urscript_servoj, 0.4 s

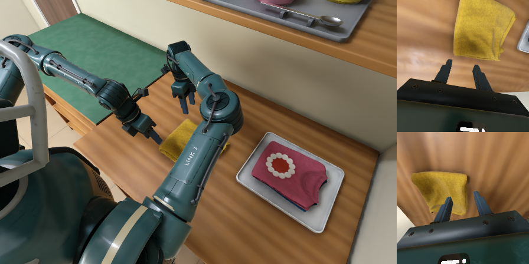R joints 101 9 -106 61 -74 95 -42, 540 -77 915, -11 -16 -98, 99 1 -12, 50. L joints 104 23 -99 120 89 -64 85, 360 -25 913, 14 -30 -94, -24 -94 26, 49. Torso joints 315. Base. Camera 56 -335 1492, 54 24 -81, 40 -92 -1
servoj([1.7710, 0.1604, -1.8432, 1.0663, -1.2995, 1.6569, -0.7309]) # right
rq_move(139) # right
servoj([1.8118, 0.4018, -1.7332, 2.0874, 1.5450, -1.1227, 1.4902]) # left
rq_move(140) # left
set_torso([0.315])
set_base([0.000, 0.000, 0.0000])

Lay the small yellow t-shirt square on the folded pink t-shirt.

servoj([1.7706, 0.1604, -1.8433, 1.0669, -1.2997, 1.6563, -0.7298]) # right
set_base([0.003, 0.010, 0.0123])
